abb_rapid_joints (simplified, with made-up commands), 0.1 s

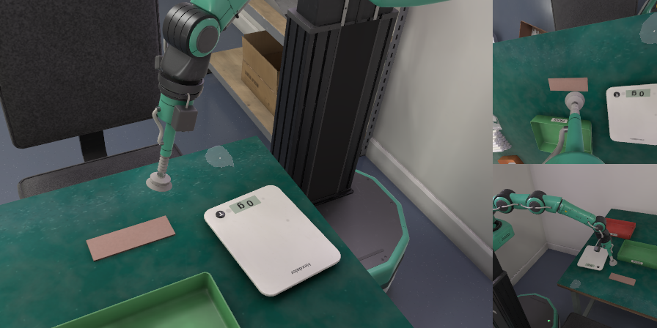R joints 71 73 7 39 0 45 -72, 277 -645 113, 9 -26 -96, 1 97 -26, 40. Torso joints 771. Camera 915 -857 753, -65 39 -66, 46 89 7
MoveAbsJ [71.5,73.0,7.4,38.7,0.4,45.0,-71.7], v10, fine, tool0;
g_MoveTo 40.0;
Set_torso [770.7];

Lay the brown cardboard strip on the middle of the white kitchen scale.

MoveAbsJ [71.5,73.0,7.3,38.8,0.4,45.1,-71.7], v150, fine, tool0;
Set_torso [749.3];
